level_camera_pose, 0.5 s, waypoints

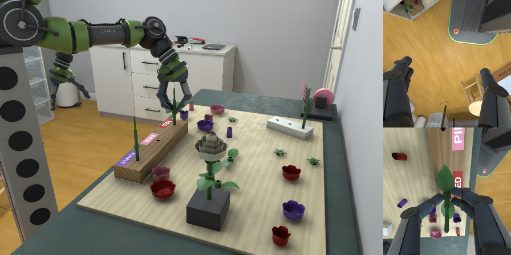R -53 350 917, 0 100 0, -94 0 33, 14, tips 0 -16 145, 12 15 147, -12 15 147. L -508 439 1214, 12 99 10, -76 15 -63, 126, tips 0 75 145, 12 -74 147, -12 -74 147. Base. Camera 1308, 0 42 91, 100 0 0
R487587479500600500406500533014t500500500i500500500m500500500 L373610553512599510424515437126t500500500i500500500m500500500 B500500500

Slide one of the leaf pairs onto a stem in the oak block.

R487588479500600500406500533015t500499500i500502500m500502500
